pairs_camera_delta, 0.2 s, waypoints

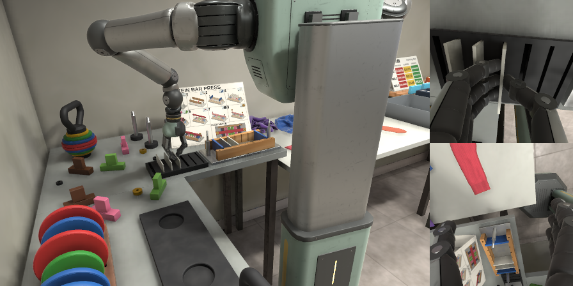R 437 -246 1256, 4 92 40, 28 37 -88, 126, tips 0 -75 145, 23 74 147, 0 74 147, -23 74 147. L -163 47 1161, -1 93 37, 91 -14 39, 0, tips 0 9 144, 23 -7 146, 0 -7 146, -23 -7 146. Base. Camera 548, -4 -92 -39

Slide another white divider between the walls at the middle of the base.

R: position x=+0 y=+0 z=+0 rotation rx=-0.1 ry=+0.0 rz=+0.0 middle middle_x=+0 middle_y=+0 middle_z=+0 | L: position x=+0 y=+0 z=+0 rotation rx=+0.1 ry=+0.1 rz=-0.1 thumb thumb_x=+0 thumb_y=-29 thumb_z=-19 index index_x=+0 index_y=+17 index_z=-9 middle middle_x=+0 middle_y=+16 middle_z=-8 ring ring_x=+0 ring_y=+17 ring_z=-9 | base forward=+0 left=+0 turn_left=+0.0
